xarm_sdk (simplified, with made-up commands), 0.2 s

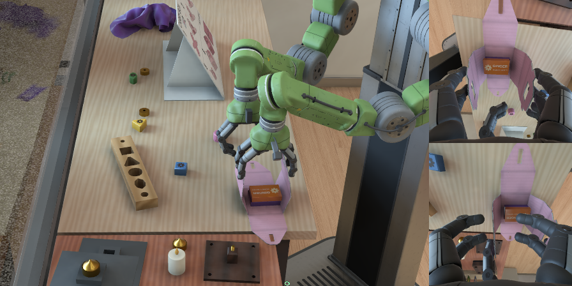R 413 -68 123, 9 17 -98, -89 45 0, 48, tips 18 -32 131, 18 32 130, -18 32 131, -18 -32 131. L 410 14 124, -8 -15 -98, 89 -46 0, 111, tips 18 63 147, 18 -64 147, -18 -63 147, -18 62 146. Base. Camera 1355 1088 1175, -49 -66 -57, -82 57 3
right.set_servo_cartesian([412.9, -67.7, 123.1, -179.9, 11.0, -116.9])
right.set_gripper_position(325)
right.move_thumb(18.4, -32.2, 130.7)
right.move_index(18.4, 32.0, 130.5)
right.move_middle(-18.4, 32.0, 130.5)
right.move_ring(-18.4, -32.2, 130.7)
left.set_servo_cartesian([410.0, 13.8, 124.5, 180.0, 10.0, 62.4])
left.set_gripper_position(748)
left.move_thumb(18.4, 63.5, 146.6)
left.move_index(18.4, -63.5, 147.0)
left.move_middle(-18.4, -62.8, 146.8)
left.move_ring(-18.4, 62.4, 146.2)
base.move(0.0, 0.0, 0.0)

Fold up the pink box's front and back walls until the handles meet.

right.set_servo_cartesian([405.1, -88.7, 124.6, -179.8, 11.0, -116.9])
right.set_gripper_position(323)
right.move_thumb(18.4, -32.3, 130.9)
right.move_index(18.4, 32.3, 130.5)
right.move_middle(-18.4, 32.4, 130.4)
right.move_ring(-18.4, -31.9, 130.6)
left.set_servo_cartesian([407.3, 16.3, 117.0, 180.2, 11.8, 61.4])
left.set_gripper_position(732)
left.move_thumb(18.4, 62.9, 146.5)
left.move_index(18.4, -62.5, 146.9)
left.move_middle(-18.4, -63.6, 146.9)
left.move_ring(-18.4, 62.7, 146.1)
